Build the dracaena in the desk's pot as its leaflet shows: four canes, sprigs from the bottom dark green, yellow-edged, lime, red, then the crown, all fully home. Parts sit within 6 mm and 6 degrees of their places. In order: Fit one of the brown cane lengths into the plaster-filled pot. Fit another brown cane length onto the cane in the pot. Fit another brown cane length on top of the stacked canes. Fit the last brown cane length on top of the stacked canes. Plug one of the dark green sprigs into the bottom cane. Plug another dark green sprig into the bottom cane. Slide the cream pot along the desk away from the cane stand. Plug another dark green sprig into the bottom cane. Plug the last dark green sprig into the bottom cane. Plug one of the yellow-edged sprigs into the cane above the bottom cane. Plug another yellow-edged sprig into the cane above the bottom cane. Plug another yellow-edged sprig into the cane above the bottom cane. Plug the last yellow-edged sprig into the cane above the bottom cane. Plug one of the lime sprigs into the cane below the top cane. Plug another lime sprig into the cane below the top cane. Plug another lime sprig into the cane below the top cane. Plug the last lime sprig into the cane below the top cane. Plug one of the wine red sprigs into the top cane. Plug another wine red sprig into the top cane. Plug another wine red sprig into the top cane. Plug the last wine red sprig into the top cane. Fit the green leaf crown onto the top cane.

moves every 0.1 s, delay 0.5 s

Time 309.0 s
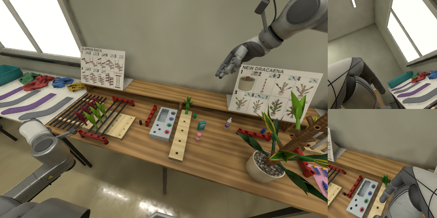C543 R550554359440578480516536592015t515529634i517573635m507547580r489544571e632525280 L358611341445568548563572470014t515471634i517428635m507453580r489456571e362607231

B499569512
B499567512
B499564512
B499561511
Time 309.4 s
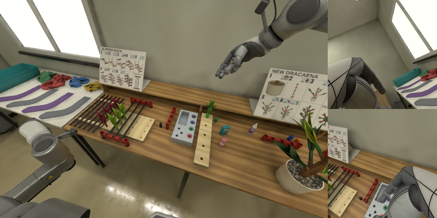C543 R550554359441578480516536592015t515529634i517573635m507547580r489544571e632525280 L358612341445568548563572470014t515471634i517428635m507453580r489456571e362607231

B499558510
B499554509
B499549509
B499545508
